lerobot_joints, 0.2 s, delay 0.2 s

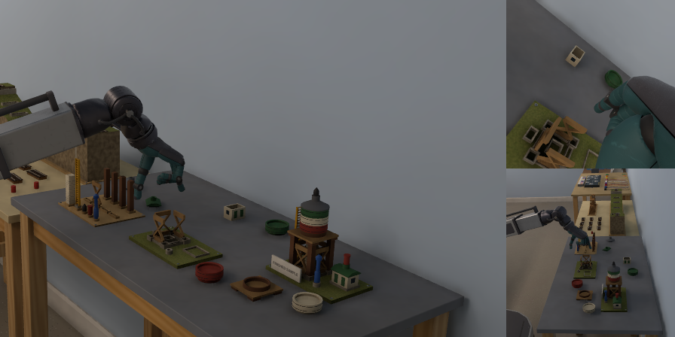R joints 21 108 134 8 -74 -12, 699 -211 134, -3 3 -100, 99 -16 -4, 64, tips 15 -8 123, 16 103 119, 6 39 91, -8 31 78, -18 32 70. Torso joints 512. Base. Camera -337 -1490 678, 69 67 -28, 70 -71 5
{"j1.pos": 21.5, "j2.pos": 107.6, "j3.pos": 133.9, "j4.pos": 8.4, "j5.pos": -73.8, "j6.pos": -11.8, "grip.pos": 69, "thumb_x.pos": 14.7, "thumb_y.pos": -8.2, "thumb_z.pos": 122.7, "index_x.pos": 16.5, "index_y.pos": 102.6, "index_z.pos": 118.9, "middle_x.pos": 5.8, "middle_y.pos": 38.6, "middle_z.pos": 91.0, "ring_x.pos": -8.4, "ring_y.pos": 31.1, "ring_z.pos": 78.5, "little_x.pos": -18.1, "little_y.pos": 32.0, "little_z.pos": 70.5, "t1.pos": 512.2, "forward.pos": 0.0, "left.pos": 0.0, "turn_left.pos": 0.0}

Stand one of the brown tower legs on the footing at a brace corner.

{"j1.pos": 21.1, "j2.pos": 108.1, "j3.pos": 135.2, "j4.pos": 8.2, "j5.pos": -74.3, "j6.pos": -11.3, "grip.pos": 63, "thumb_x.pos": 14.6, "thumb_y.pos": -4.8, "thumb_z.pos": 122.0, "index_x.pos": 15.2, "index_y.pos": 98.5, "index_z.pos": 120.1, "middle_x.pos": 6.1, "middle_y.pos": 36.6, "middle_z.pos": 86.6, "ring_x.pos": -8.4, "ring_y.pos": 31.0, "ring_z.pos": 78.1, "little_x.pos": -17.8, "little_y.pos": 32.4, "little_z.pos": 71.1, "t1.pos": 512.2, "forward.pos": 0.0, "left.pos": 0.0, "turn_left.pos": 0.0}
